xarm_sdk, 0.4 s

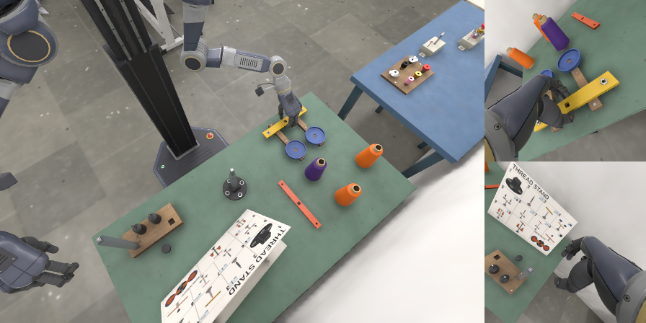R 449 -422 353, 0 0 -100, 97 25 0, 48, tips 15 15 124, 24 78 125, 7 78 125, -10 40 66, -22 39 60. L 350 372 28, 0 0 -100, -100 1 0, 33, tips 15 -23 125, 24 -72 126, 6 -71 126, -10 -40 66, -22 -39 59. Base. Camera 699 -112 900, -33 23 -92, 61 79 -1
right.set_servo_cartesian([448.9, -421.6, 353.2, -180.0, -0.1, 104.3])
right.set_gripper_position(422)
right.move_thumb(15.1, 15.5, 124.2)
right.move_index(23.6, 78.0, 125.4)
right.move_middle(6.5, 78.3, 125.2)
right.move_ring(-10.0, 40.4, 66.3)
right.move_little(-21.7, 39.1, 59.8)
left.set_servo_cartesian([350.0, 372.2, 27.8, 179.8, -0.1, -90.5])
left.set_gripper_position(292)
left.move_thumb(14.7, -23.4, 124.7)
left.move_index(23.7, -71.5, 125.8)
left.move_middle(6.4, -71.2, 125.8)
left.move_ring(-9.7, -40.4, 66.2)
left.move_little(-21.5, -39.0, 59.3)
base.move(0.0, 0.0, 0.0)

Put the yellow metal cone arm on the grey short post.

right.set_servo_cartesian([449.0, -421.9, 353.0, -180.0, -0.1, 104.3])
right.move_thumb(15.3, 16.0, 124.2)
right.move_index(23.6, 77.5, 125.5)
right.move_middle(6.6, 77.7, 125.3)
right.move_ring(-10.1, 40.7, 66.4)
right.move_little(-21.4, 39.2, 59.9)
left.set_servo_cartesian([349.9, 372.1, 25.9, 179.8, 0.0, -90.3])
left.set_gripper_position(100)
left.move_thumb(18.3, -57.9, 111.5)
left.move_index(21.7, -54.0, 120.9)
left.move_middle(5.5, -54.4, 119.0)
left.move_ring(-9.7, -40.4, 63.7)
left.move_little(-21.0, -39.0, 56.9)
base.move(-0.2, -0.2, 0.0)
